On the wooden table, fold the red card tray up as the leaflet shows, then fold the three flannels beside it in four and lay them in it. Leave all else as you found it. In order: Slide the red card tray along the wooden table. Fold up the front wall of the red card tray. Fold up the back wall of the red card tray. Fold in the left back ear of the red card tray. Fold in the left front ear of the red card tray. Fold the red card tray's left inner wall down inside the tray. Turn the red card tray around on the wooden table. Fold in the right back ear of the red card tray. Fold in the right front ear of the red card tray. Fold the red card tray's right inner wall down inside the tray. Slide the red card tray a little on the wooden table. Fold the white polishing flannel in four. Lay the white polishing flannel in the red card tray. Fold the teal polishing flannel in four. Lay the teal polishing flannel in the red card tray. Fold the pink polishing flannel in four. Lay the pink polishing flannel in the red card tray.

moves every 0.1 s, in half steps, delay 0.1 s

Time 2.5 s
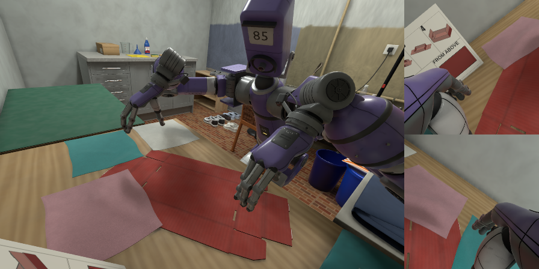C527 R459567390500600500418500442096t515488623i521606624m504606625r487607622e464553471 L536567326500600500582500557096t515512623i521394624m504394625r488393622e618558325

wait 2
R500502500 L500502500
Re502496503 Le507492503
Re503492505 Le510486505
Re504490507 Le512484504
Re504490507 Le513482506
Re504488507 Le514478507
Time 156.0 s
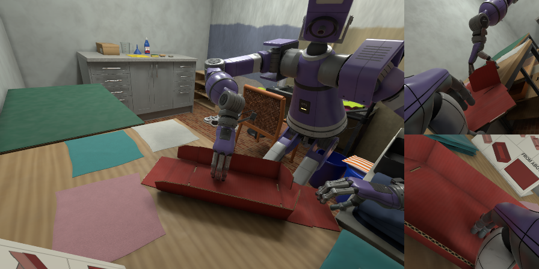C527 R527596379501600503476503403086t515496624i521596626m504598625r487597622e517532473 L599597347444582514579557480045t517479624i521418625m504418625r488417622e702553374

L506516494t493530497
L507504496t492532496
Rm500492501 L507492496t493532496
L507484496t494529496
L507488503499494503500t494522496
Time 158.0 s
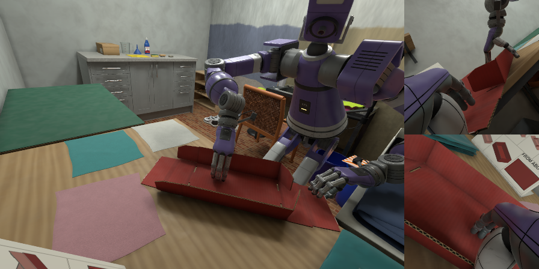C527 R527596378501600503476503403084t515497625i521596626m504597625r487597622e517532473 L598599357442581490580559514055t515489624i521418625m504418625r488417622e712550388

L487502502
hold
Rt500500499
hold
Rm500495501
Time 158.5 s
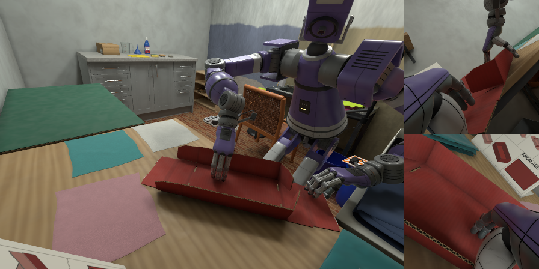C527 R527596378500600503476503403084t516498624i521596626m504596625r487597622e517532473 L596599357442581490580559514055t515489624i521418625m504418625r488417622e710550385

Rt499499500
hold
Rm501495501
L494496499
L487490499
L486484500
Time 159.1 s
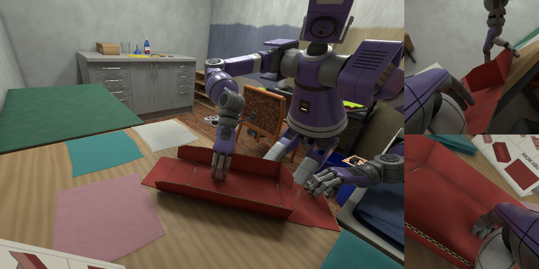C527 R527596378500600503476503403085t515496624i521596626m504597625r487597622e517532473 L596598357442581490580559514055t515489624i521418625m504418625r488417622e710550384

L489476498
L492470498
L490468499t501497500
L490470499500502500500
L489470498500508500500
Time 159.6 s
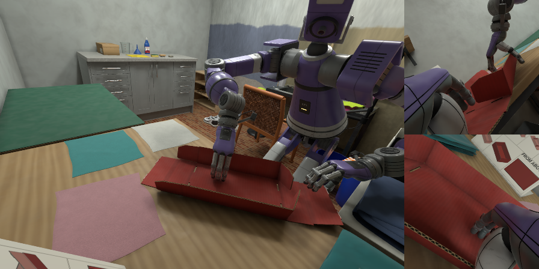C527 R527596378500600503476503403085t515496624i521596626m504597625r487597622e517532473 L593592357442581490580559514057t515490624i521418625m504418625r488417622e709541375

L487468499500510500500t500496500
L487468499500510500500
L484468498500512500500t499496500
Rm500496500 L483468499498514501500
L481470500498514501500t499496500
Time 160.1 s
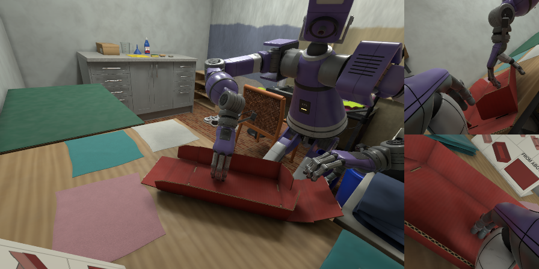C527 R527596378500600503476503403085t515496624i521596626m504596625r487597622e517532473 L590583357442581495581559507055t516489624i521418625m504418625r488417622e707534369

L478470500500514500500t499497500
Rm500497501 L477470501500514500500t498497500
L473472503500514500500
L472472504500514500500e475480469
Rm500497502 L472474504500512500500
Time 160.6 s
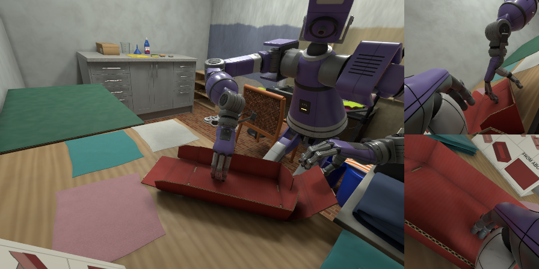C527 R527596379500600503476503403085t515497624i521596626m504596625r487597622e517532473 L584575358441581503581559496055t515488624i521418625m504418625r488417622e702530362

L469478504500514500500
Rm500498502 L466482503500516500500
L466484503500516500500
L464486504500516500500
L472490501500512500500
